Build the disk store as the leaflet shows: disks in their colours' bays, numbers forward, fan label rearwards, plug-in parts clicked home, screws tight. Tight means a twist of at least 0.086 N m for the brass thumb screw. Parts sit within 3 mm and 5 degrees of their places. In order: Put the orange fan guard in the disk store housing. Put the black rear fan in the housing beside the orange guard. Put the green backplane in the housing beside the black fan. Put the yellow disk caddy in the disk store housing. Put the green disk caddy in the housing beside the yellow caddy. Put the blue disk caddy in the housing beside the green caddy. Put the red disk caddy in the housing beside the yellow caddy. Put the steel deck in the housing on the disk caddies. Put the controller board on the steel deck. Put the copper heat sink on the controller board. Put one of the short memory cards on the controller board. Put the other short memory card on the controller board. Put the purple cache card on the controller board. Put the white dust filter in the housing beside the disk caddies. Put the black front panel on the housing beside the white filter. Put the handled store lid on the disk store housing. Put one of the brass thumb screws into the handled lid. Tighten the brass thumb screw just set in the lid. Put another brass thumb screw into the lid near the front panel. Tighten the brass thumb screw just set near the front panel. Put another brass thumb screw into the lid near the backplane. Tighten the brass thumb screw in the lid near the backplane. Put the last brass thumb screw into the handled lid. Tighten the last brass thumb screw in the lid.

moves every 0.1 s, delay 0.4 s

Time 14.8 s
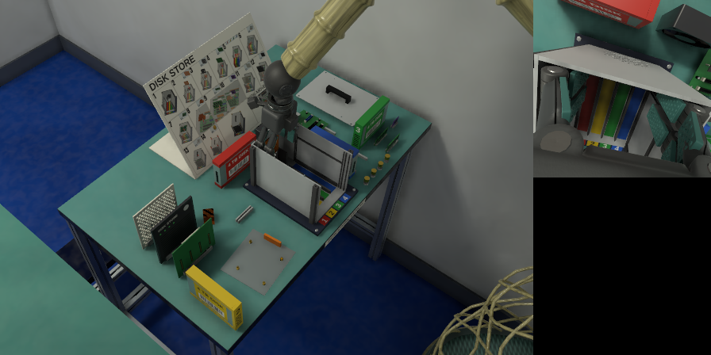C551 R506767496497600504563499578079e585617505

R500506499
R500505499
R501505500
R501505500
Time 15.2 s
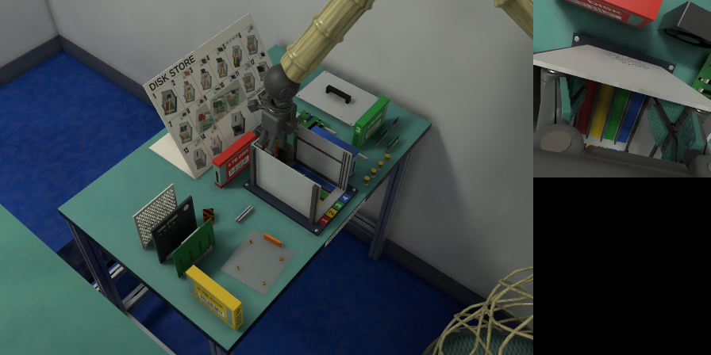C551 R506770496497600504563499577079e584619505

R500506500
R500506499
R500505499
R500505500
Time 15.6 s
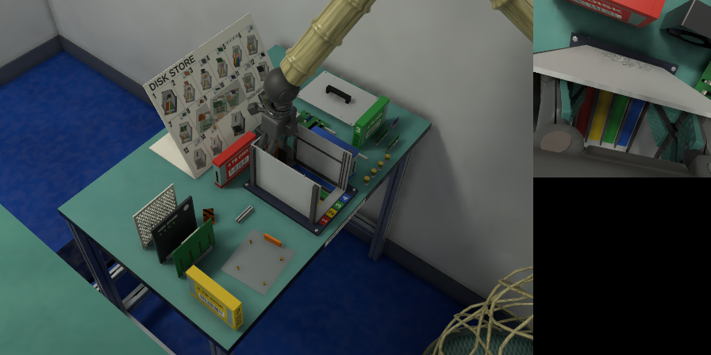C551 R506772496497600504563499578079e582620505

R500505500
R500505499
R500504499
hold
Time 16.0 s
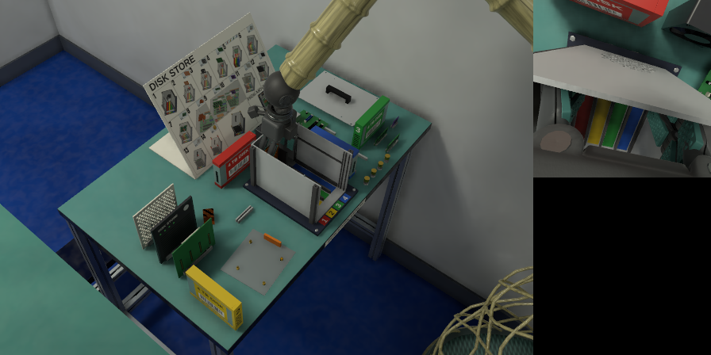C551 R506775496497600504563499578079e581622504

hold
R500502500500500500510
R500502500500500500506e501503505
Re501503505
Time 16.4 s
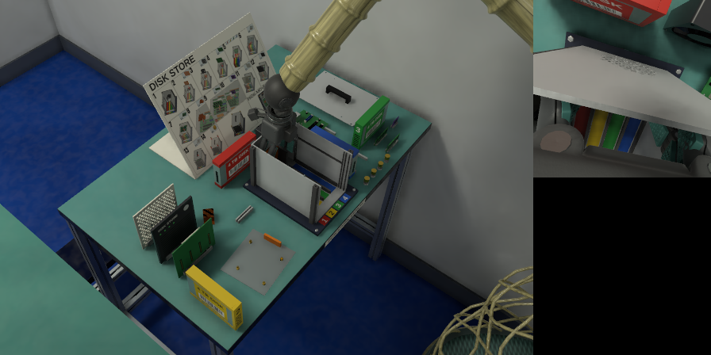C551 R506777496496600504563500577079e580623504

hold
R501497499
R503488497
R504479496
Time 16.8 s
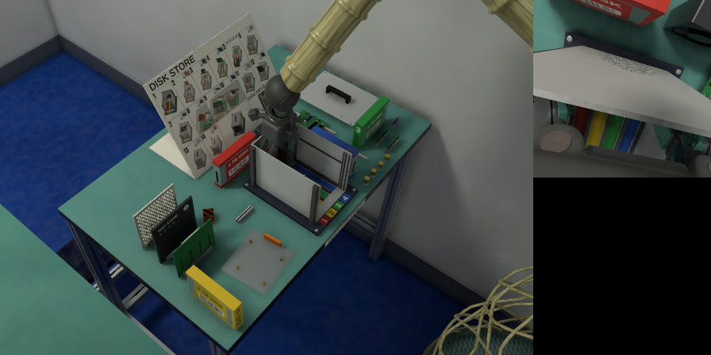C551 R506777496496600504563500577087e580623505

R503470497
R503466497
R503465497
R503465498500500499506e519481504
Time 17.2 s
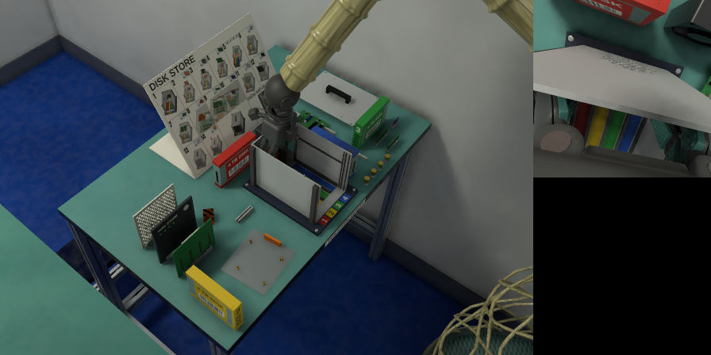C551 R506776496496600504563500577085e581622505

R502460500e522481506
R500461507
R496475525499502499500
R492492541498503498500
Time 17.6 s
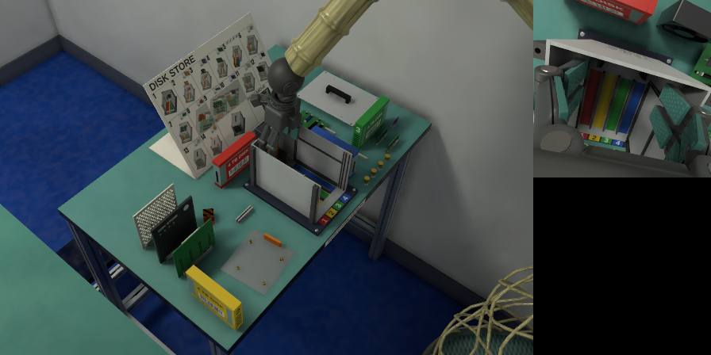C551 R508762495496600504563500578085e588613504

R490506549498504498500e505522531
R491516547498503499500
R494528538499503499500
R496537527500502499500
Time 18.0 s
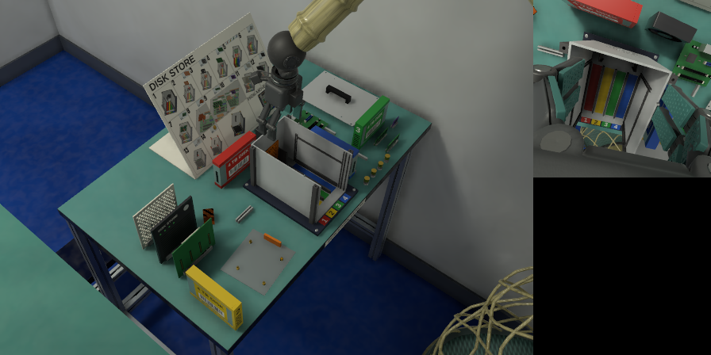C551 R508746499497600503564499577091e597607508

R496543517500501500500
R497541510e485527506
R499531505e489520504
R501519501
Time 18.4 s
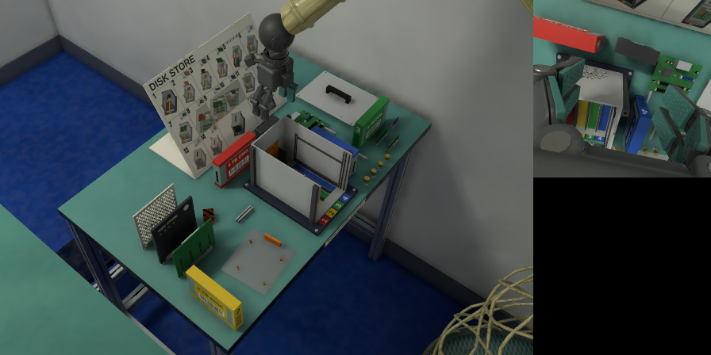C551 R504751517499600500567501574091e596618520

R501507498
R501501498
hold
R500500500
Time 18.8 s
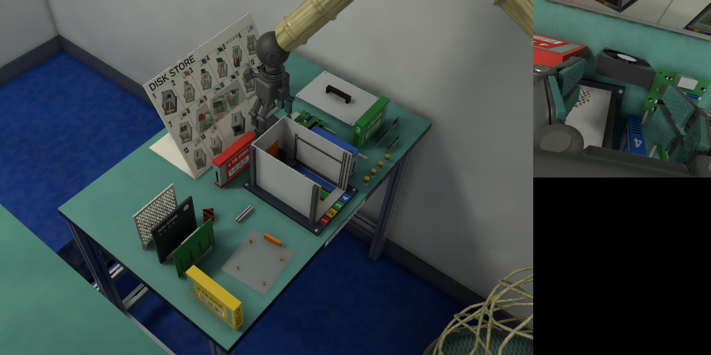C551 R503770525500600499568500573091e590629523

R500502500500501499500
R499507499
R499512498501501499500
R499513499
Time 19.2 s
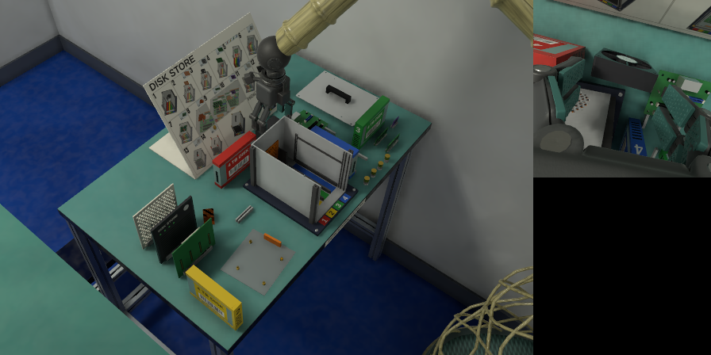C551 R503772524500600500568500573091e590630523

R500511499
R500505499
hold
R500499499500500500460
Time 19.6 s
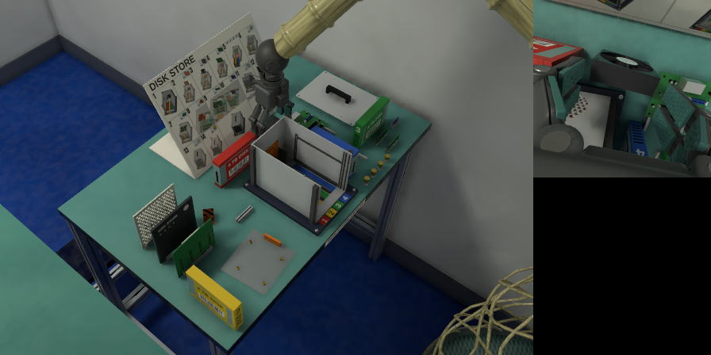C551 R502775524501600500569499572091e587632522

R500500499500500500460
R500500500500500500460
hold
hold
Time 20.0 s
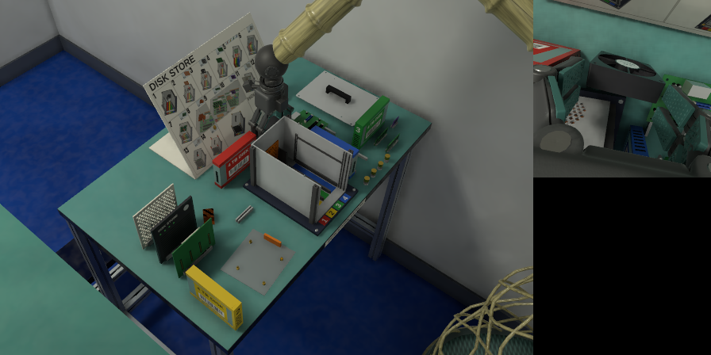C551 R502778524501600501569499572091e586634521

hold
R500499499500500500460
R500500499500500500490
R500500500500500500490
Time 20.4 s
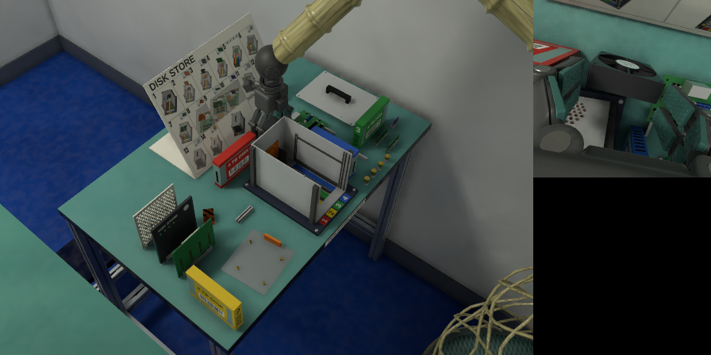C551 R502778524501600500569499572091e586634522

R501499500500500500490
hold
hold
hold
hold
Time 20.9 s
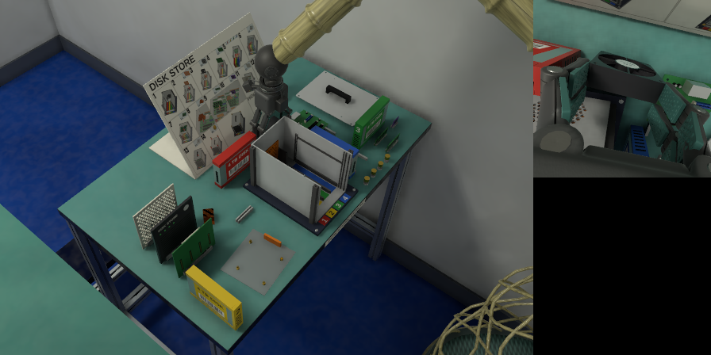C551 R502778524501600500569499572079e586634521

R500489499
R500477499
R500462498e515479502
R501453496e519474501
R502448490500499500500e519470496
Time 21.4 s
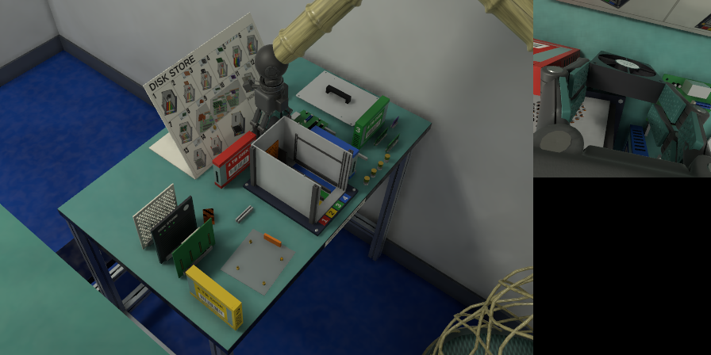C551 R503778524502600500570499572079e586634522

R503449483e518469492
R504450479500499499500e517469490
R504450477500498500500e517470489
R505453473500498500500e517472488
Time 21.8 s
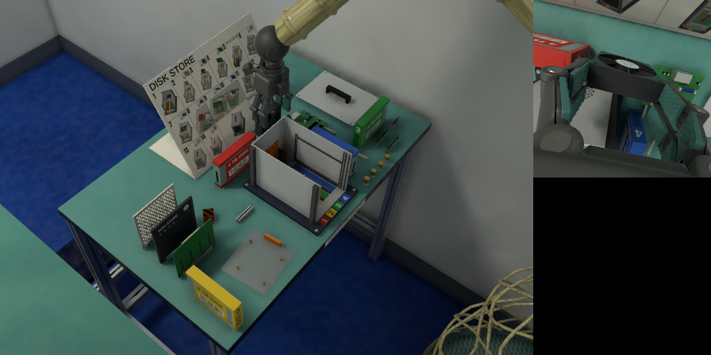C551 R503761524501600500569499572079e592625522

R506458469500498499500e514474487
R507472460500497499500e507478483
R508491454500497499500e500485481
R506518464500498500500
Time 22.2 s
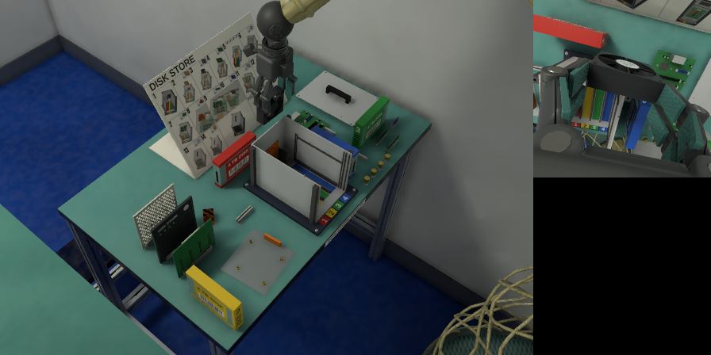C551 R504739514500600501568499574079e600611518

R502537480499498500500
R500546494
R499544501
R499537501e483519502
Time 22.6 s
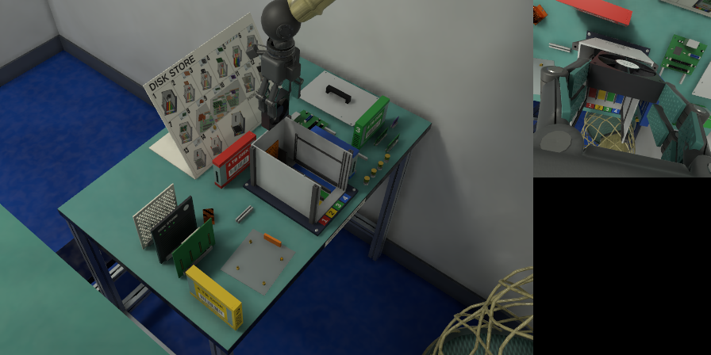C551 R507731497501600501565498576079e603602510

R499531500e485517502
R499525500e487514500
R499520501e491511499
R500511501e495506500
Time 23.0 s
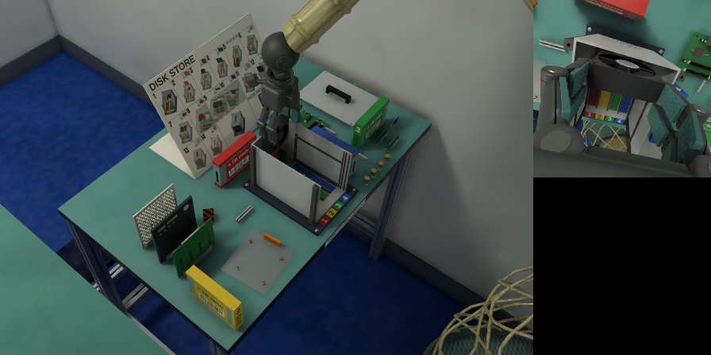C551 R507750495502600500564499577079e595608508

Re499501500
hold
hold
R500500499
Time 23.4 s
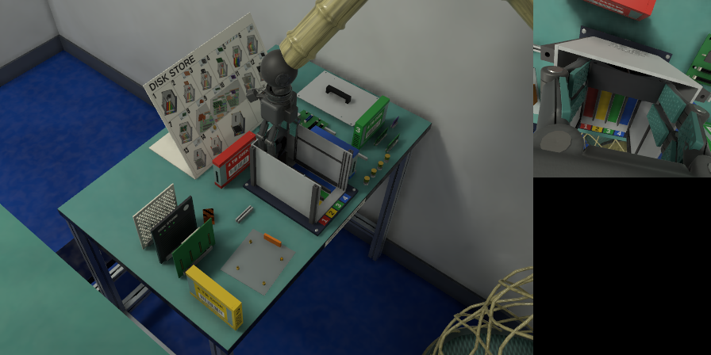C551 R507761495502600500564499577079e589615508

R500502500
R500504500
R500504500
R500505500501500500500
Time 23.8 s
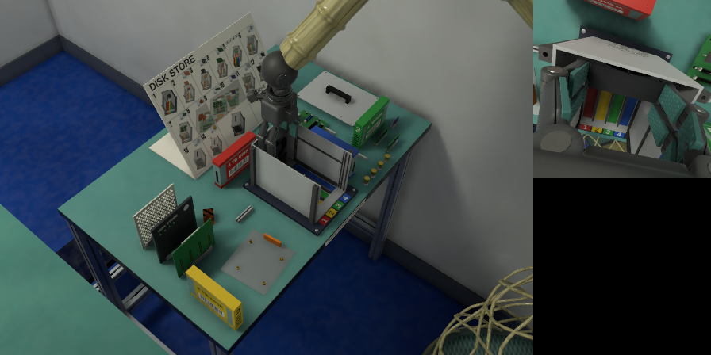C551 R507761495501600500564499577079e589615508

R500505500
R500505499
R500504499
R501505500
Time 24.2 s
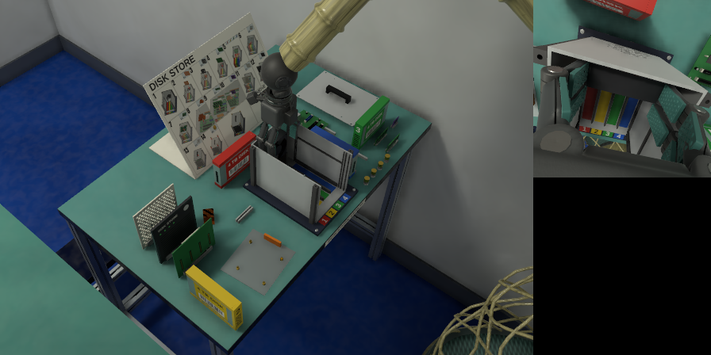C551 R507762495501600500564499577079e588616508

R501505500
R500505499
R500505499
R500505500
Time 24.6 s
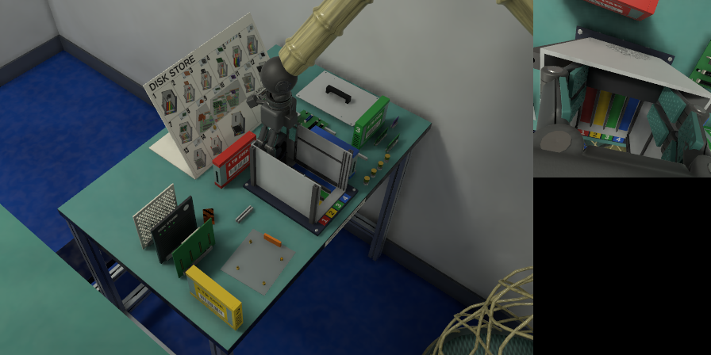C551 R507765495501600501564498577079e586617507

R501505500
R501505500e499505504
R500505499
R500505499
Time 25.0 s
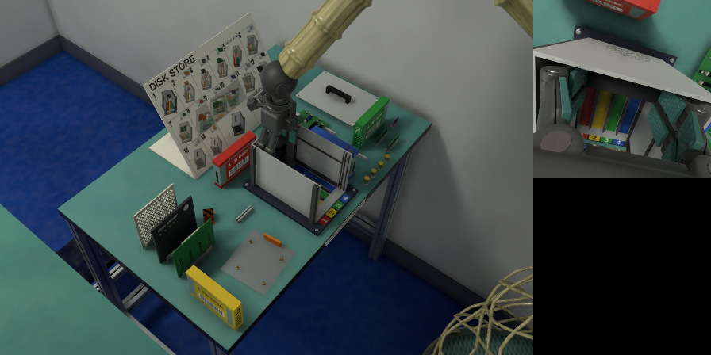C551 R507768495501600501564498577079e585619507

R500505499
R500505499
R500505500
R501505500
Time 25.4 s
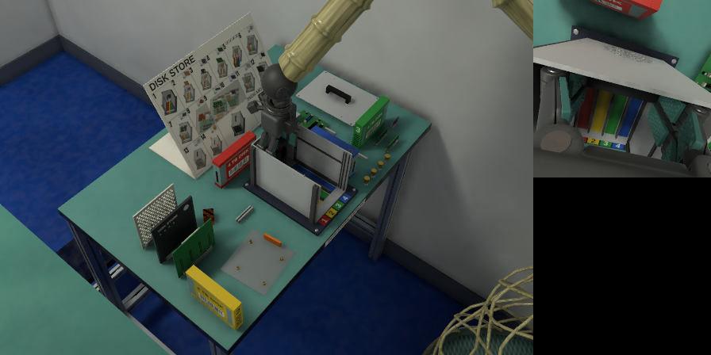C551 R507770495501600501564498577079e584621508

R501505500
R500504499
R500504499
R500504499
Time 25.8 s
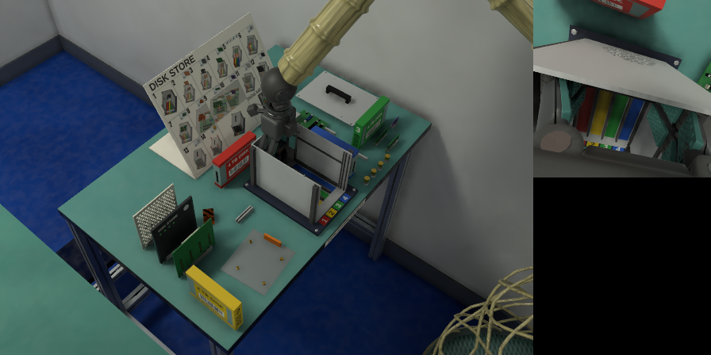C551 R507773495501600501564498577079e583622507

hold
hold
R501502500500500500510
R501501500500500500505
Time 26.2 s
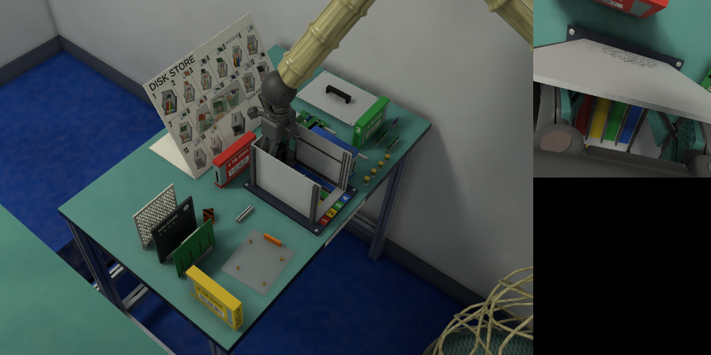C551 R507775495501600501564498577079e582623507

hold
R499499500
R500497500
R500487499
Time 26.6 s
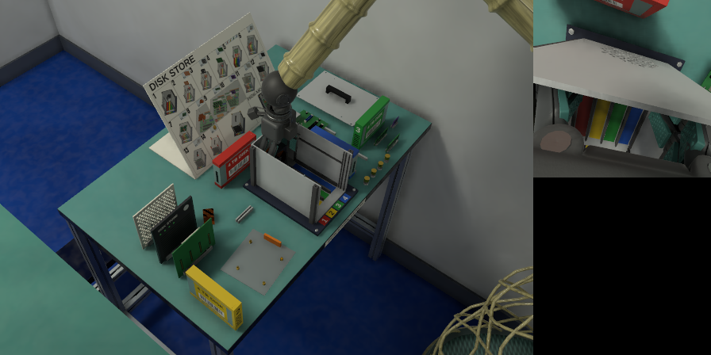C551 R507775495501600501564499577089e582624507

R501476498
R503468497
R505465496e517480503
R504464496
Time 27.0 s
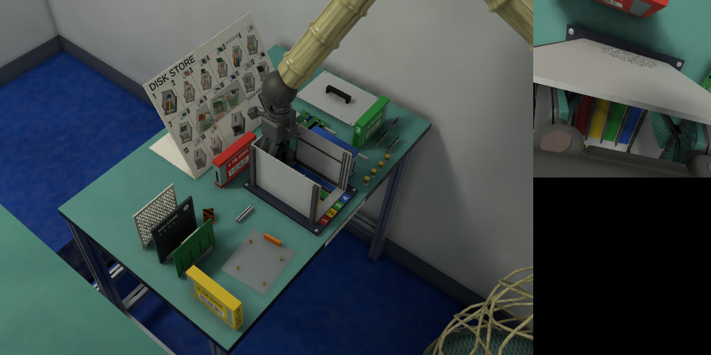C551 R507774496501600501564499577084e582623507

R501463495500502499460
R496461490500505499460
R488465481500511500460
R477481469500519500473e487493471
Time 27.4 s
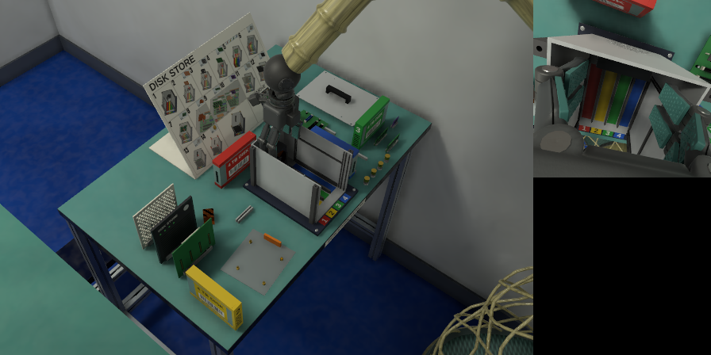C551 R508760494501600501564499577084e588615507

R469495461500525500500e474502461
R466502458500528499500e470506454
R466503458500528500500e471508453
R468506458500527500500e472512455
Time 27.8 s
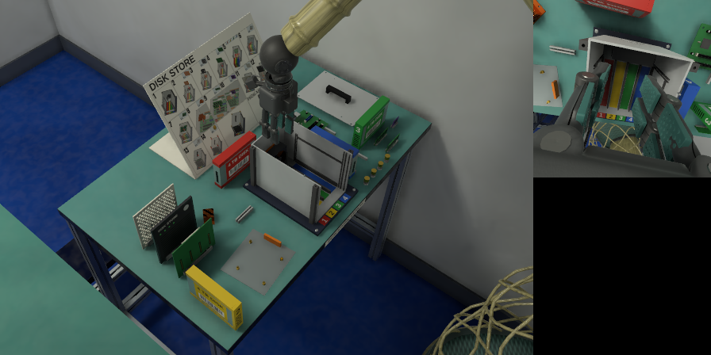C551 R506746490501600501570499571039e593606503

R469510459500527500500e473515456
R468514460500527500500e474519456
R467515460500526501500e476521457
R469514460500526501500e477523458
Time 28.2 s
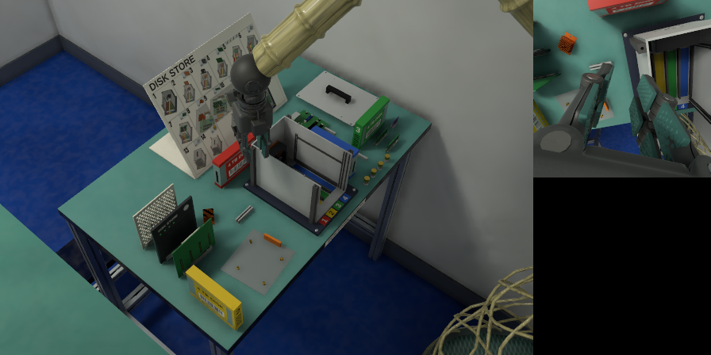C551 R490746470502600501594498533032e581608484

R469514460500526501500e479525459
R469515460500527501500e480529460
R469515461500526500500
R470513463500525500500
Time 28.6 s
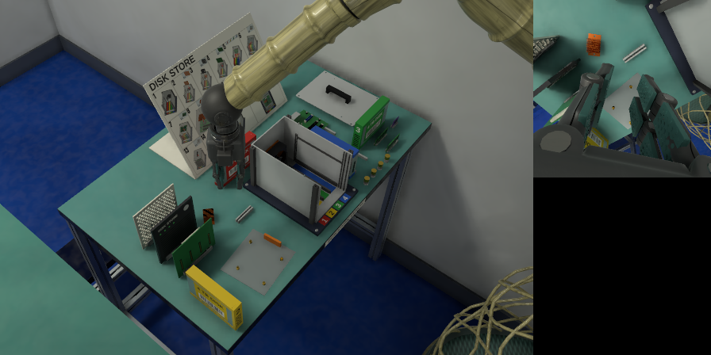C551 R476752453503600500600497493032e569617465

R474511467499522501500
R482509476500516501500
R489505486500509501500
R495502494500504501500
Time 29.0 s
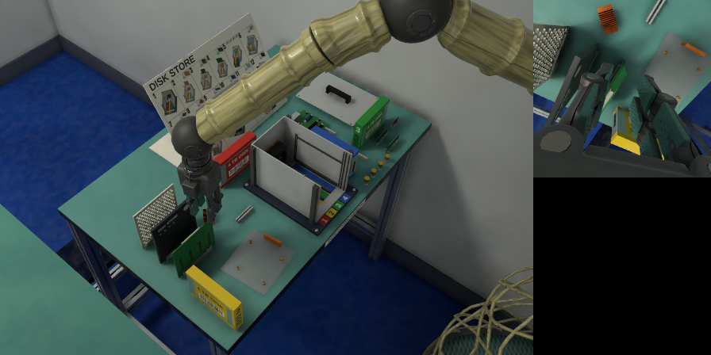C551 R462759436504600499589496455032e560629447

hold
hold
hold
hold
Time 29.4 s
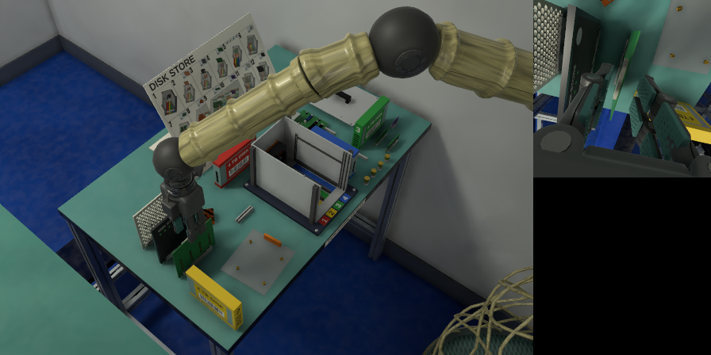C551 R455762426503600499577497437032e555640437

hold
hold
R501500501
hold
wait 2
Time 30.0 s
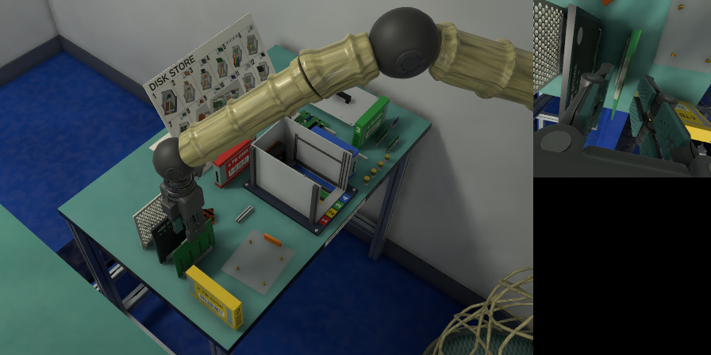C551 R455762426502600499577497437032e555640436

R500505500
R500512500
R501517500499500499500
R501517500
R500514500
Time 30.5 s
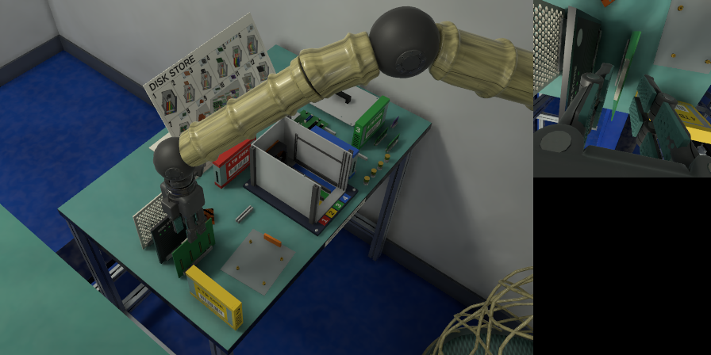C551 R455762426502600499577497437032e555640436

R500510500
R500506500
hold
hold
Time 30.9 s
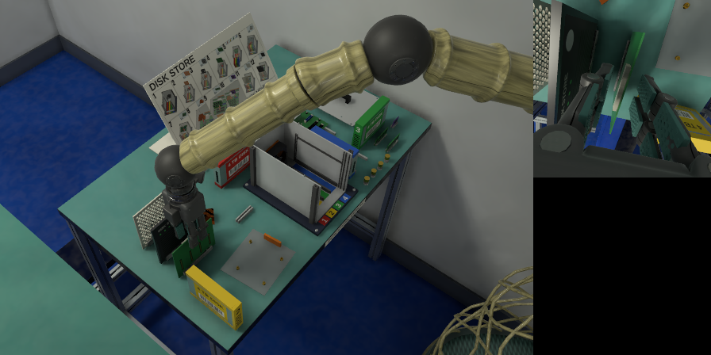C551 R455769427503600498577496437032e554644437

R501499499500500500468
hold
R500499500
hold
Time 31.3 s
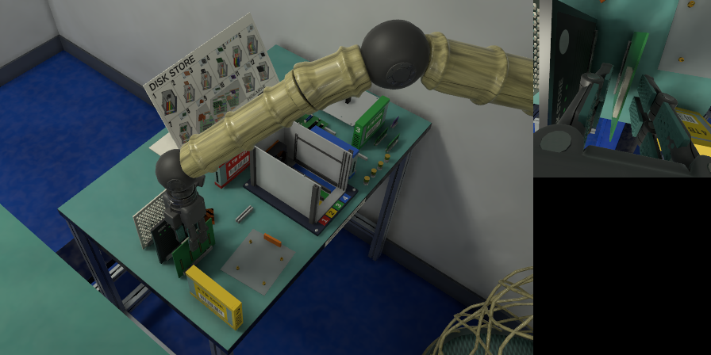C551 R455772427503600498577496437032e553646437

hold
hold
R500490500
R500479501
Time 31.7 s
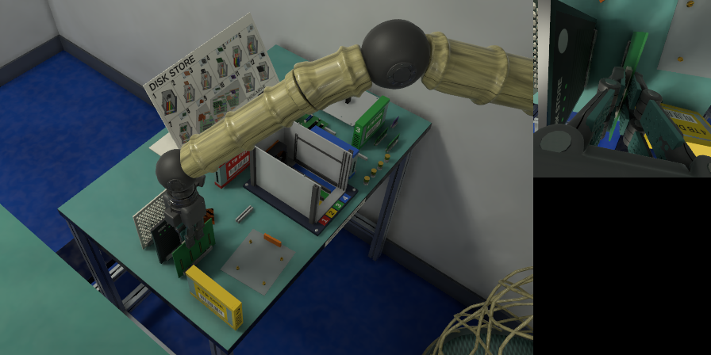C551 R456772426503600498577496437006e553646437

R504467505e509475505
R510461511e512467508
R517461521501500500500e516461512
R524466529
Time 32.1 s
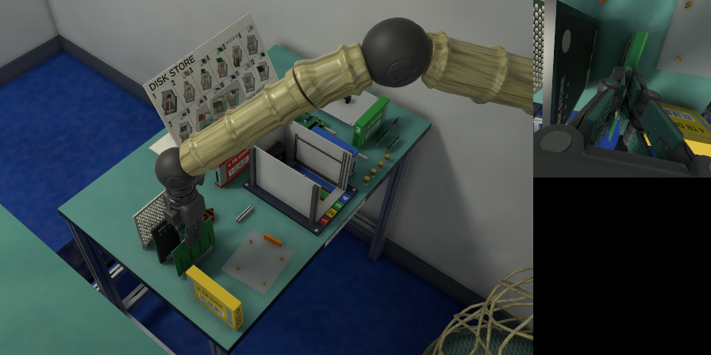C551 R455770427504600498577496437006e553645437

R527468533501500499500
R528468534
R528468534501500499500
R527468534
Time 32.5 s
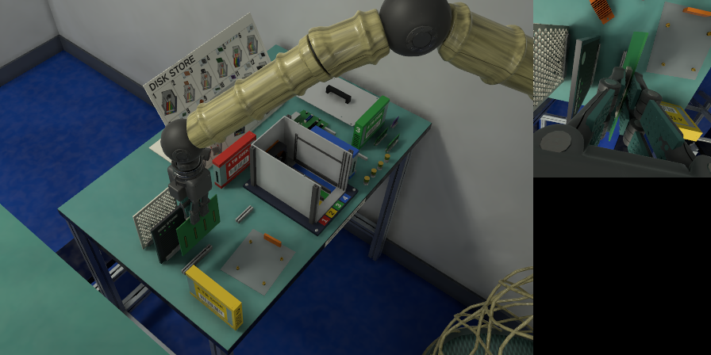C551 R461753433503600499577497437006e559631440

R527469534501500499500e524469520
R527470535e525470520
R529472536501500499500e525472519
R530476537e525475520
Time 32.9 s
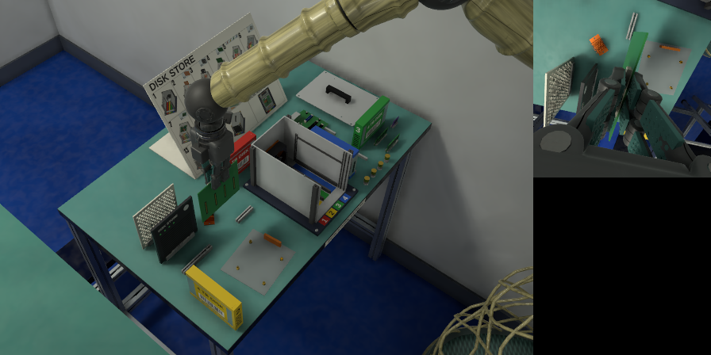C551 R471741446503600499577498437006e569614448

R531483539501500499500e524478521
R532488541502500499500e523481521
R533493542
R533496541
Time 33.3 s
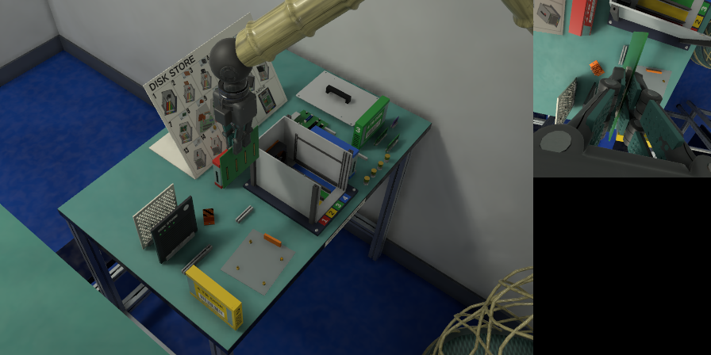C551 R485727464503600500577498437006e580600456

R531500538501500499500
R527505533
R515511519
R505515507e496505505
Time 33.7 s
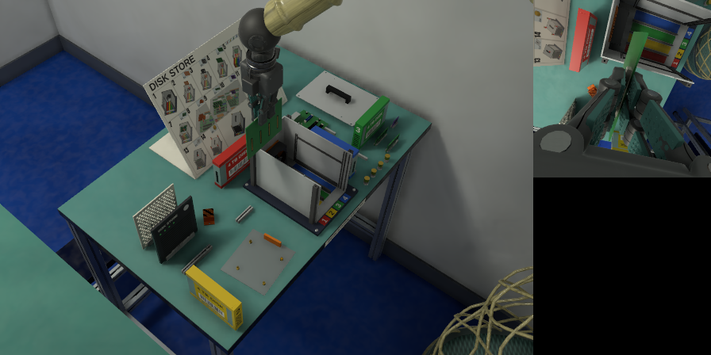C551 R499722482503600502577499436006e591591466

R500512500e494505501
R499504498501500500500e498502500
hold
hold
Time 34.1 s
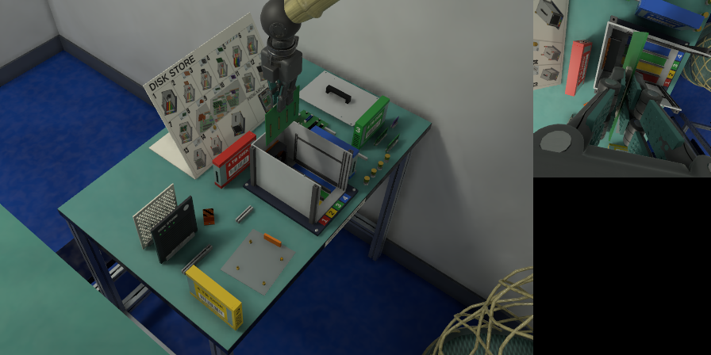C551 R508725493504600502577498436006e596589473

hold
hold
hold
R500499499
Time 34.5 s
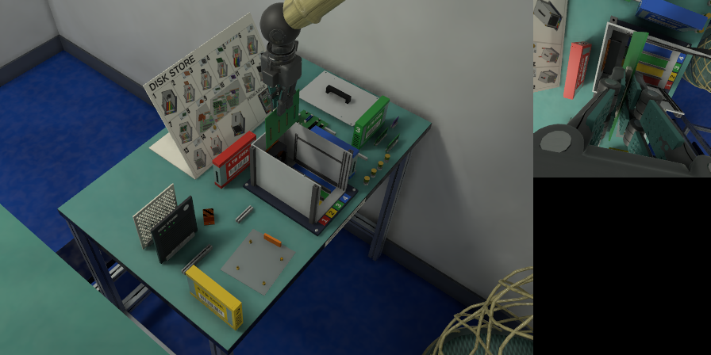C551 R508727493504600503577499436006e595590473

hold
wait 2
R500501500
R500503500
R499505500
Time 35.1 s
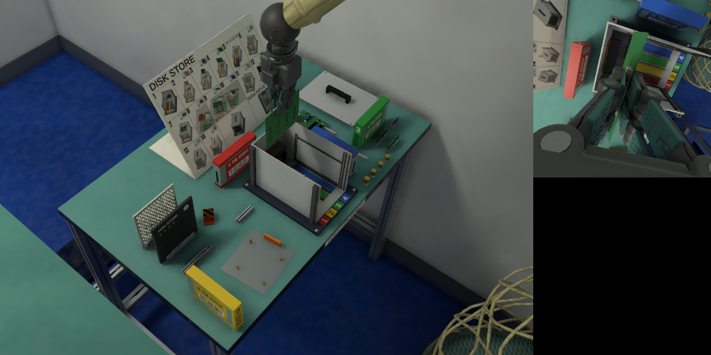C551 R508727493504600503577499436006e595590473

R499505500500499499500
R500505500
R501505500
R500504499
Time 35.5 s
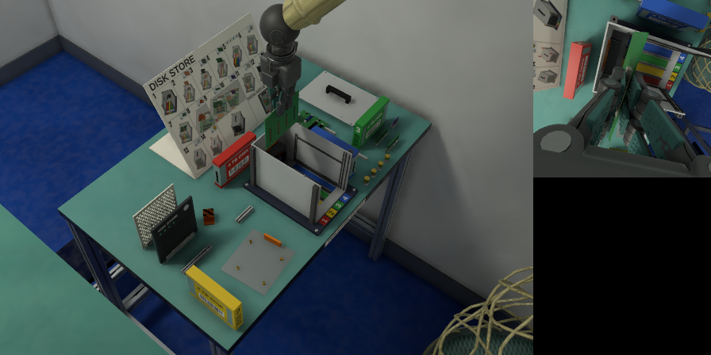C551 R508728493504600503577499436006e594590473

R499503498
R499504498
R500504499
R501504500498500502500
